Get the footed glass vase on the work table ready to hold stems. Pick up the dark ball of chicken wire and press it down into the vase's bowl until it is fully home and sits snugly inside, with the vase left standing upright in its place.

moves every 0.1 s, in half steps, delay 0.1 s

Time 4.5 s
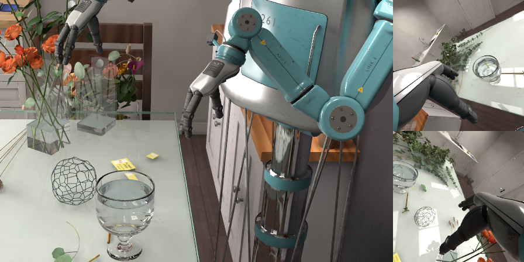C527 R436645638500600500437500423096t515488623i521606624m504606625e471541699 L512653565500600500563500577096t515512623i521394624m504394625e584644561

hold
Rm500498500
Ri498500500m500481499
Ri496500500m500456485
Ri495500500m501444462
Rm502458456
Ri498500500m502481468
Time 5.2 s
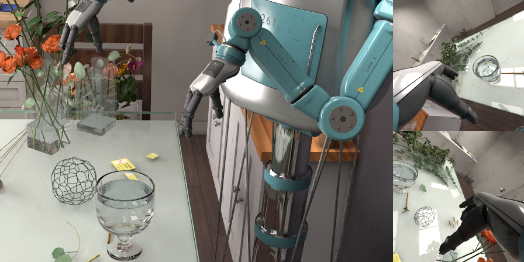C527 R436645638500600500437500423076t515488623i517605624m505553601e471541699 L512653565500600500563500577096t515512623i521394624m504394625e584644561

hold
Rm501498493
Rm500500495
hold
Re502510513
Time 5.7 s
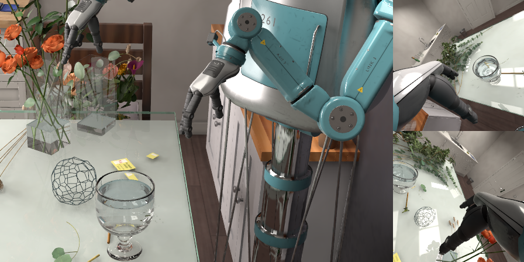C527 R436645638500600500437500423072t515488623i516605624m506543575e471541699 L512653565500600500563500577096t515512623i521394624m504394625e584644561

Re505518523
Re504522525
Re504522525
Rt500502500i500499500e504524525
R500510494500498500500t500507501i499493501
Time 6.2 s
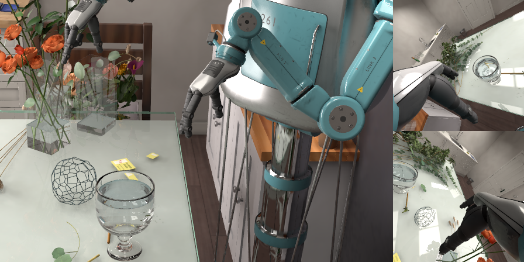C527 R436644638500600500437500423072t515488623i516605624m506544574e471545704 L512652566500600500563500577096t515512623i521394624m504394625e584644561

R499522483500496500500t500512501i499489501
R500538470500490500500t500515501i500486501
R500552462500484500500t500514500i500486500
R502564452500478500500t500503500i500497500
R500574443499474502500t500515500i500484500m500500498e460604487
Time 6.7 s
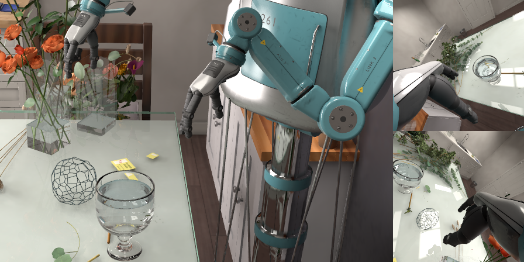C527 R437654631501600500444500417045t515505624i515587625m506544574e466556704 L512653565500600500563500577096t515512623i521394624m504394625e584644561

R500580443499472502500t500504500i500496500m500499500e473630497
R499580447499472502500t500516499i501485499m500500499
R497580453500472500500t500498500i500504500m500500501
R498584455500470500500
R492508506500500500500
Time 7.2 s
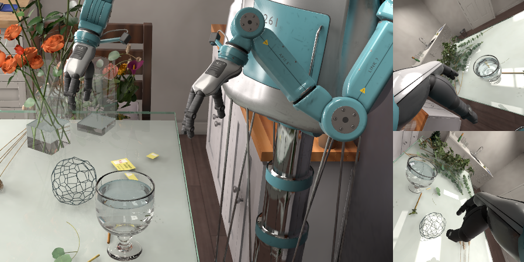C527 R437668620499600501460500408031t515515624i515579625m506543574e461585703 L513652565500600500563500577096t515512623i521394624m504394625e584644561

R490508505501500498500
hold
hold
hold
R493500502
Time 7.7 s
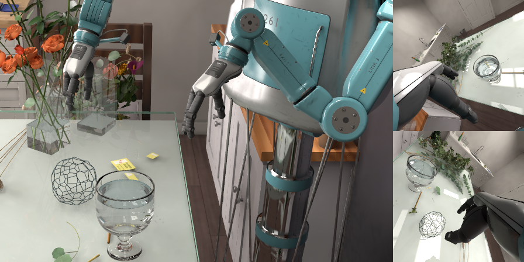C527 R436668621499600502460501408038t515511625i515583625m506543574e461585703 L513653565500600500563500577096t515512623i521394624m504394625e584644561

R496494499
R497490497500500500500
R502488494
hold
hold
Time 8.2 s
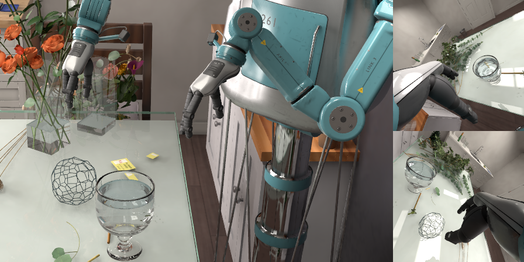C527 R436666620499600501460501408038t515511625i515583625m506543574e461583703 L512653565500600500563500577096t515512623i521394624m504394625e584644561

hold
hold
R500498500 L500498500
R500490500e500490500 L500490500e499486491
R500476500e502478501 L500476500e499470489
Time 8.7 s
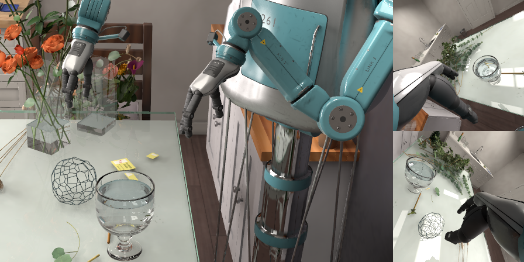C527 R436666620499600501460501408038t515511625i515583625m506543574e461583703 L512652566500600500563500577096t515512623i521394624m504394625e584644561

R500462500e501464503 L500462500e501458492
R500450500e501454503 L500452500e496452492
R499448502e502450501 L500448500e495452496
R498452499e502454501 L500452500e498452493
R502458501e502458501 L500456500e500456500
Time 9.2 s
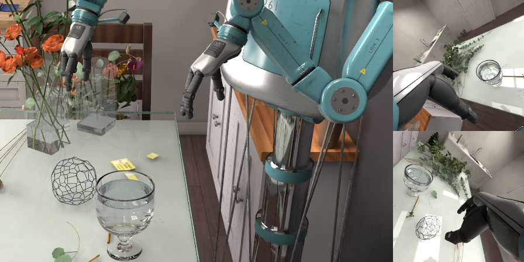C527 R436654620499600501460501408038t515511625i515583625m506543574e461573703 L512640566500600500563500577096t515512623i521394624m504394625e583634559

R502458501e502460501 L501458498e501456498
R500458500e502462501 L500460500e500454494
R500462500e502464501 L500460500e503454492
R498458499e500460500 L500458500e501456496
R500458500e500458500 L500458500e500458500
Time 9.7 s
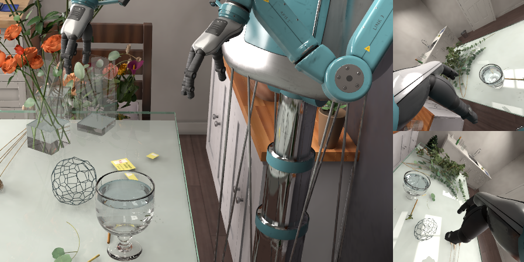C527 R436643620499600501460501408038t515511625i515583625m506543574e461562704 L512629566500600500563500577096t515512623i521394624m504394625e583621558

R500460500e500460500 L500460500e500460500
R500464500e502464501 L500464500e502460501
R500472500e502474501 L500472500e508462501
R500486500 L500486500
hold
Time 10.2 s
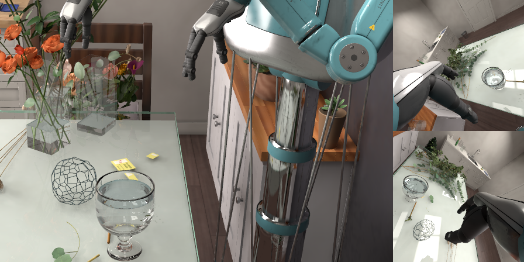C527 R436634620499600501460501408038t515511625i515583625m506543574e461552704 L512620565500600500563500577096t515512623i521394624m504394625e583611558

hold
hold
hold
R501504479500516500500t500501500i500499500 L511498491
R499512453500530500500 L525500481e525510496
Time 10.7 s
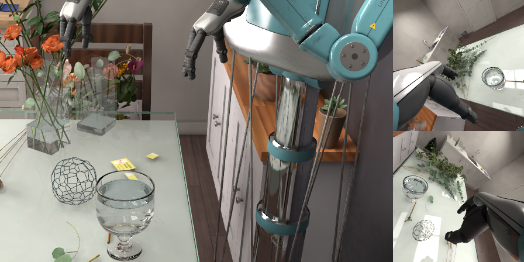C527 R436634620499600502459501409038t515511625i515583625m506543574e461552704 L512620565500600500563500577096t515512623i521394624m504394625e584610558

R496520425498538499500 L541500467e542516495
R495528408499538502500 L551500456
R495540401499538502500 L557500452
R498554406499538502500 L558500452
R499576434499538502500 L552500459
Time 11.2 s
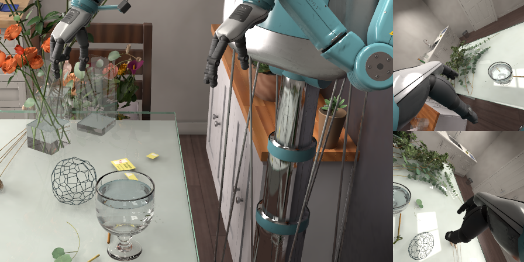C527 R435642598500600501431501427037t515511625i515583625m506543574e465585690 L524620556500600500563500577096t515512623i521394624m504394625e595613554

R499594466499538502500 L543500466
R497602508499538502500e541552472 L531500477
R498602537499538502500e541540497 L520500484
R498600554499538502500 L509500492
R499596559500536500500
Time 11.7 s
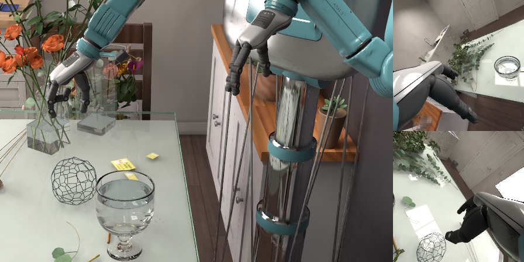C527 R435666596500600500410500455037t515511625i515583625m506544574e475603677 L533620548500600500563500577096t515512623i521394624m504394625e606614550

R499592552500522500500 L500500500
R500588542499508502500
R500576530
R500564519
R499550508500500500500
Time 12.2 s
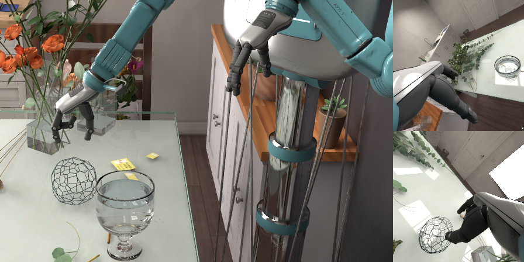C527 R435689608500600500405500468037t515511625i515583625m506544574e484610677 L533620548500600500563500577096t515512623i521394624m504394625e606614550

R501536504
R500520500
R500510500
hold
hold
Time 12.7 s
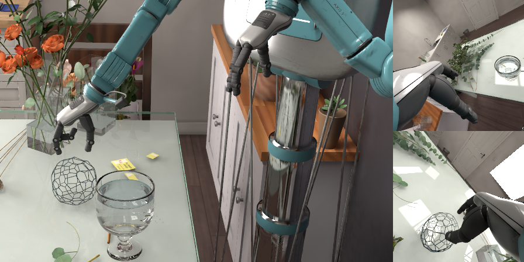C527 R435696608500600500405500468037t515511625i515583625m506544574e486612674 L533620548500600500563500577096t515512623i521394624m504394625e606614550

hold
R500518500500502500500t500499500i500501500
R500534500500504500500
R501542498500506500500
R501542498
R500534500
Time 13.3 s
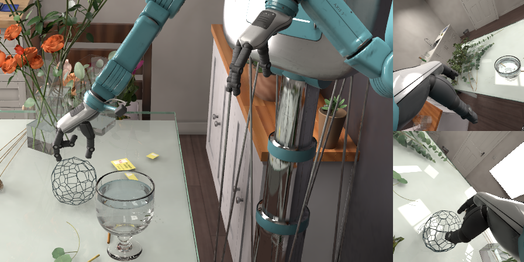C527 R435702608500600500404500470038t515511625i515583625m506544574e488614669 L533620548500600500563500577096t515512623i521394624m504394625e606614550

R499526502
R500520500
R500518500
hold
R500504500
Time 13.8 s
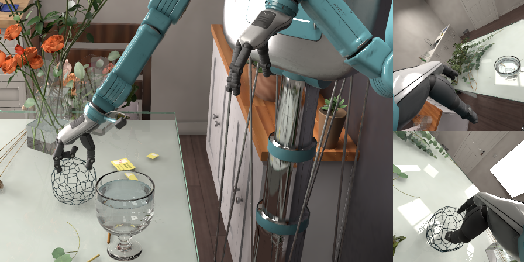C527 R435709608500600500404500471038t515511625i515583625m506544574e490615663 L533620548500600500563500577096t515512623i521394624m504394625e606614550

R500500500
hold
Rt500502500i500497500
Rt500508500i500492500
Rt500511500i500488500
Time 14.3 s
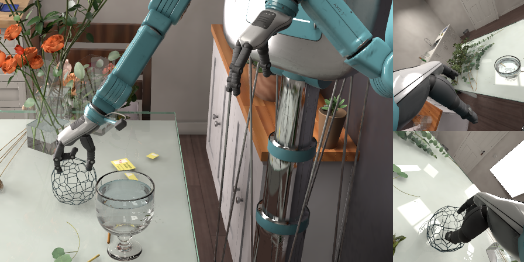C527 R435709608500600500404500471036t515511625i515582625m506544574e490615662 L533620548500600500563500577096t515512623i521394624m504394625e606614550

Rt500511500i500488500
Rt500504500i500494500
Rt500499500i500499500
Rt500502499i500496499m500500499
Rm500500497
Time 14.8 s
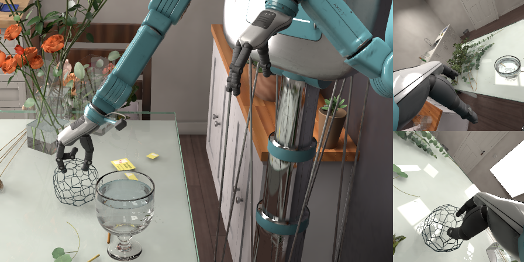C527 R435709608500600500404500471023t515520625i515572626m506543574e490615662 L533620548500600500563500577096t515512623i521394624m504394625e606614550

R500498500t500505499i500494499
R500486500m500500497e491494514
R501472498m500500497e488492528
R503456497t500504500m500500497 L500500500
R507442492500496500500i501496500m500500497
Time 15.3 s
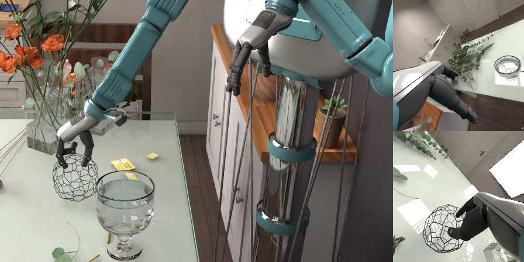C527 R435705608500600500404500471019t515522624i515568625m506544570e488614665 L533620548500600500563500577096t515512623i521394624m504394625e606614550

R513428481500486500500t500505499
R520420473500476500500t500505499i501495499m500501498
R526418467501468498500
R528420461501464498500
R529426459500464500500e460466518
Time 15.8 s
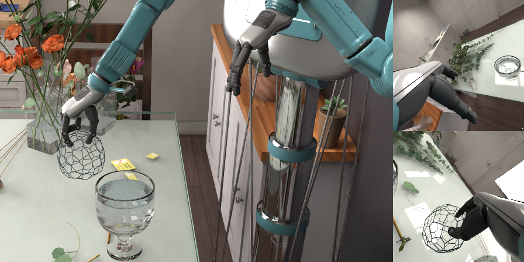C527 R440685602500600500411500454018t515523624i516568625m506544566e483610677 L533620548500600500563500577096t515512623i521394624m504394625e606614550

R528430461500464500500e460466512
R528436461501462498500
R529440457501462498500
R533446454499462497500
R536452451498464499500
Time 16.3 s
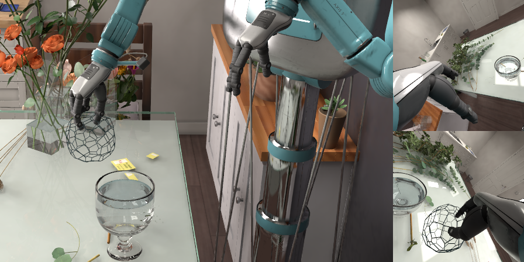C527 R447668591500600501432500427018t515523624i516568625m506545566e474602679 L533620548500600500563500577096t515512623i521394624m504394625e606614550

R540458446500464500500
R543466441501464498500
R547476436501462498500
R551486431500464500500
R552494429500468500500
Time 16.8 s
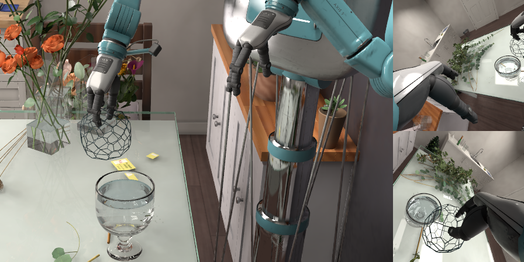C527 R459659575500600501460500408018t515523624i516567625m506545566e469599671 L533620548500600500563500577096t515512623i521394624m504394625e606614550

R550502433498470499500
R543506443498478499500
R535508453500486500500
R526508467
R518506477500498500500
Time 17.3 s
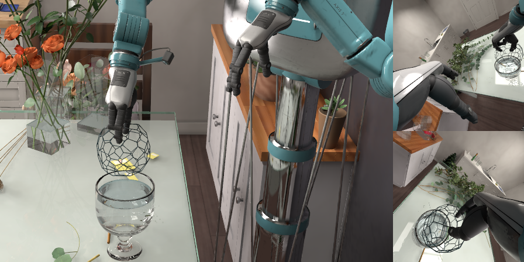C527 R470660560500600500480500402018t515523624i516567625m506545566e471602656 L533620548500600500563500577096t515512623i521394624m504394625e606614550

R511504487t501504500
R504502493
R501500498
hold
hold
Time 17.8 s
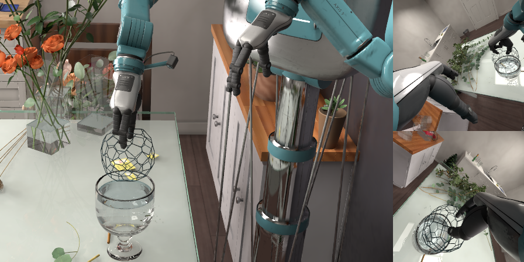C527 R472661557500600500480500402018t516523624i516568625m506545566e473603653 L533620548500600500563500577096t515512623i521394624m504394625e606614550

R501514498497500501500
R499530497496500505500
R501548498495500509500
R501558496492500512500
R501566498492500512500
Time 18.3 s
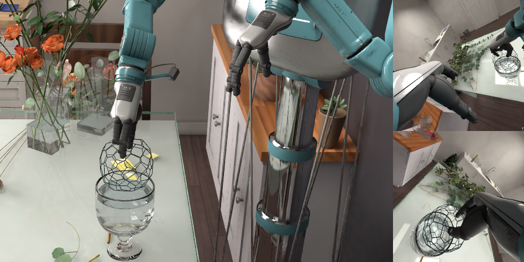C527 R472668557495600497480496402018t516523624i516568625m506545566e475605653 L533620548500600500563500577096t515512623i521394624m504394625e606614550

R502568501494500511500
R502566501
R500560500
R500550500
R501540498
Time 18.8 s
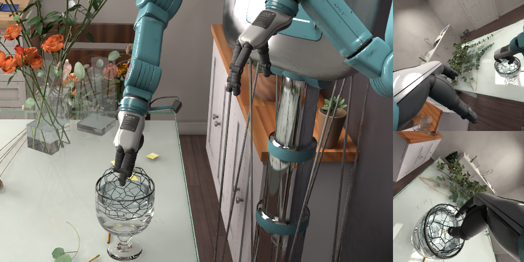C527 R472685556490599494481492402017t516523624i516567625m506545566e483610650 L533620548500600500563500577096t515512623i521394624m504394625e606614550

R501528498
R500520500
R500516500
R500514500
R500508500
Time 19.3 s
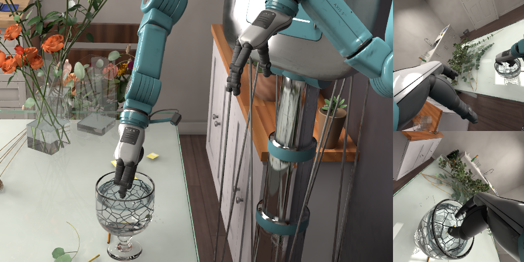C527 R472691556489599494481492402017t516524624i516567625m506545566e486612647 L533620548500600500563500577096t515512623i521394624m504394625e606614550

hold
hold
hold
R500504500t500503500i500497500
R500508500t500499500i500502500m500500502
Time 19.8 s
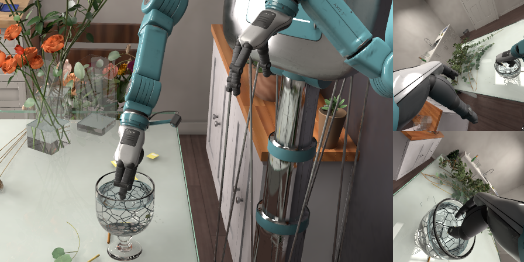C527 R472692556489599494481492402017t516524624i516567625m506545566e487612646 L533620548500600500563500577096t515512623i521394624m504394625e606614550

R501510498t499495500i499507500m500497505
R498510499t500494500i500509500m500498505
R498510499t500495500m500500506
R498512499t500497500
R499514502t499498500
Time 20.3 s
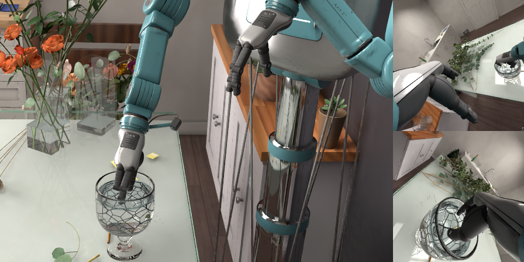C527 R472694556489599494481492402027t516517624i515576625m506543573e488612645 L533620548500600500563500577096t515512623i521394624m504394625e606614550

R499514502
R497516503
R496520505i499501500
R497518508
R498500499500500500500t499500500i499502501
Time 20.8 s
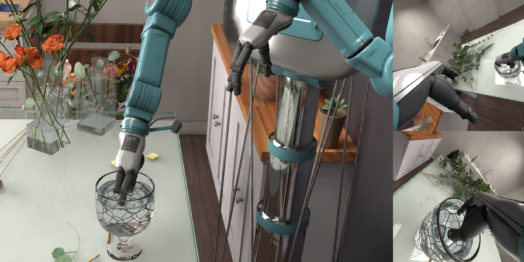C527 R472695555489599493481491402028t515516624i515575625m506544572e489612643 L534620548500600500563500577096t515512623i521394624m504394625e606614550

Rm499500504
Rt499501500
Rt499501500m500500503
Rm500500503
Ri500499499
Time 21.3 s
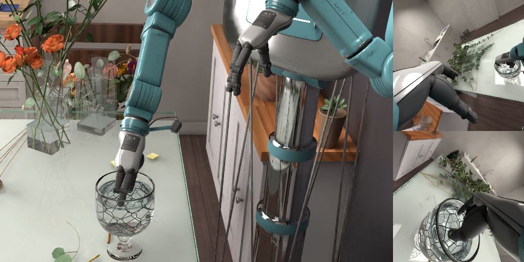C527 R472695555489599492481490402029t515517624i515577626m506543574e489612644 L533620548500600500563500577096t515512623i521394624m504394625e606614550

R499502502t500501500
R499498504
R499494504
hold
Rm500500499
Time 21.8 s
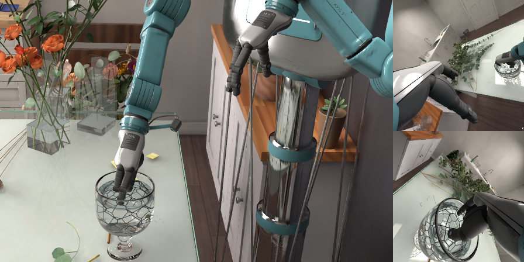C527 R472694555489599493481491402027t515517624i515576625m506543576e488612645 L533620548500600500563500577096t515512623i521394624m504394625e606614550

hold
hold
Rt500504500i500496500m500500499
Rt500505500
Ri500496500
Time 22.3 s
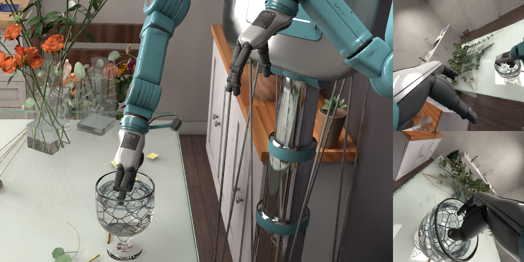C527 R472694555489599493481491402025t515519624i515575625m506543575e488612645 L533620548500600500563500577096t515512623i521394624m504394625e606614550

Rt500504500i500496500
Rt500503500i500496500
Ri500499500
Rt501505499i501496499m500500497
Rt501500500i500501500m500501500
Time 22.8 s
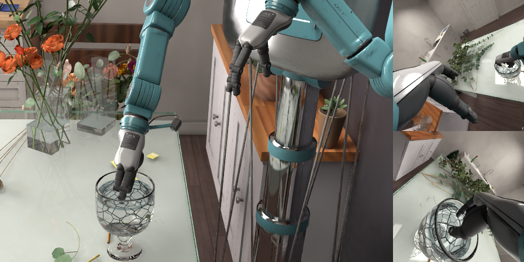C527 R472694555489599493481491402018t515524624i515571625m506543574e488612645 L533620548500600500563500577096t515512623i521394624m504394625e606614550

Rt500503500i500497500m500500499
Rt500502500m500500498
R502496501m500500497
R502484501t500503499i500496499m500500497
R500472500m500500498
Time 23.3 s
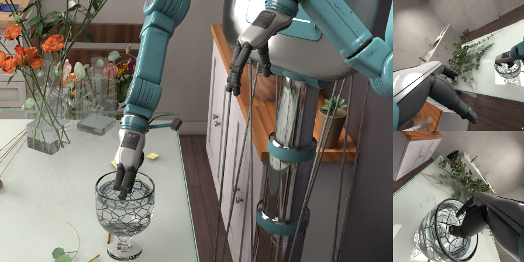C527 R472693555489599493481491402015t515526624i515569625m506544571e488612645 L533620548500600500563500577096t515512623i521394624m504394625e606614550

R500460500m500500498
R498450499
R500438500i500498500
R500428500
R500424500
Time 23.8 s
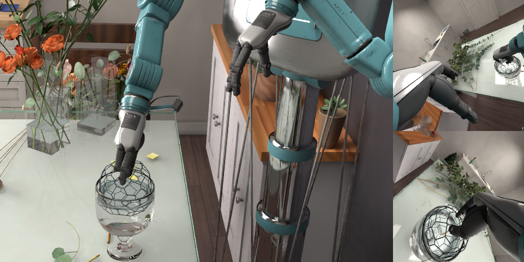C527 R472680555489599493481491402013t515527624i515568625m506544568e484611650 L533620548500600500563500577096t515512623i521394624m504394625e606614550

R500428500
R499438497
R498452499t500502500i501497500
R500464500m500500499
R500478500
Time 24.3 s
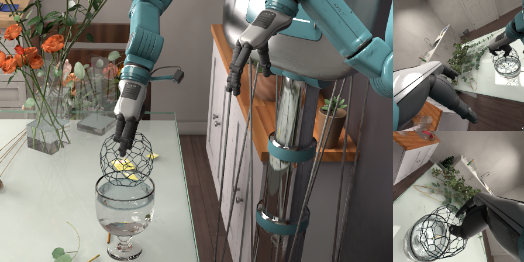C527 R472664555489599493481491402013t515527624i516568625m506543568e478608654 L533620548500600500563500577096t515512623i521394624m504394625e606614550

R501490498i500497499
R500498500t500501500i500498499
Rm500500501
Rm500500502
Rt500503500i500497500m500500501
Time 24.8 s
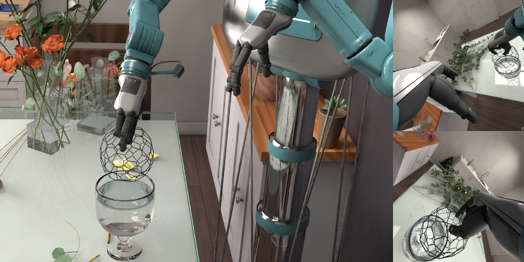C527 R472662555489599493481491402013t515527624i516568625m506543568e477607655 L533620548500600500563500577096t515512623i521394624m504394625e606614550

R499504502494500500500t500502500i500498500
R499508502489500502500
R498512506484500505500
R498514506482500504500t500501500
R498514506482500502500i500498500
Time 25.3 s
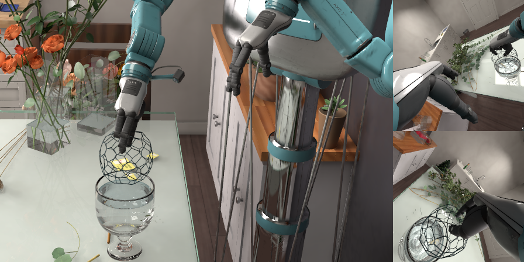C527 R472664556487598484481482404013t515527624i516568625m506543569e479609658 L533620548500600500563500577096t515512623i521394624m504394625e606614550

R499510504486500504500t501500500i499499500m500500501
R499506502490500503500m500500502
R500504500i500499500
Rt499500500m500500502
hold
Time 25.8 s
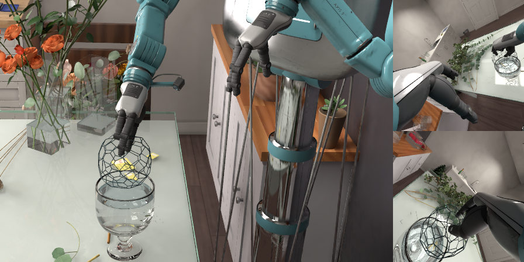C527 R471666556485596475482473406014t516527624i515569625m506543570e482611662 L533620548500600500563500577096t515512623i521394624m504394625e606614550

Ri500499500m500500502
hold
hold
hold
hold
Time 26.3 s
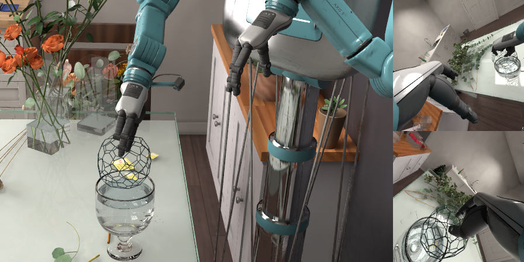C527 R472666556485596475482473406015t515526624i515569626m506543572e482611662 L533620548500600500563500577096t515512623i521394624m504394625e606614550

hold
hold
R499512502
R501526503499500497500
R501542503497500497500
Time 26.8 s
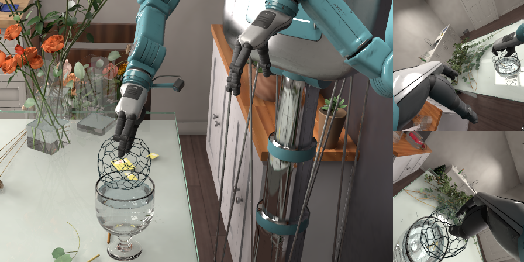C527 R471667556485596475482473406015t515526624i515569626m506543572e483611662 L533620548500600500563500577096t515512623i521394624m504394625e606614550

R501552503497500497500
R501560503497500497500
R502564501
R500560500
R500550500
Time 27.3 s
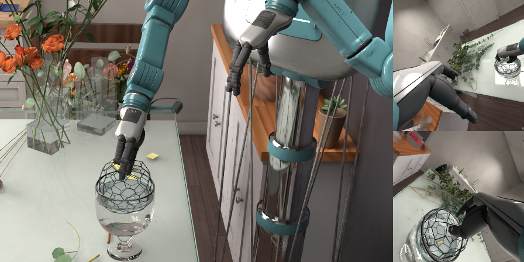C527 R472682556488595473481471406015t515526624i515569626m506543572e488614659 L533620548500600500563500577096t515512623i521394624m504394625e606614550

R500540500
R500532500
R500522500
R500516500
R500514500
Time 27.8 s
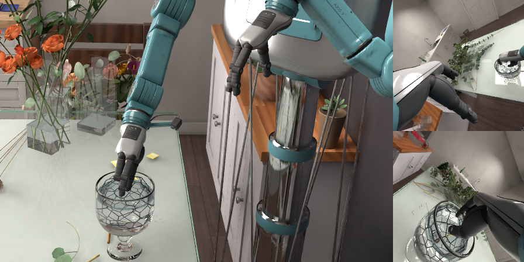C527 R472691556488595473481471406015t515526624i515569626m506543572e492616654 L533620548500600500563500577096t515512623i521394624m504394625e606614550

R500514500
R500510500
hold
hold
R499502502501500498500
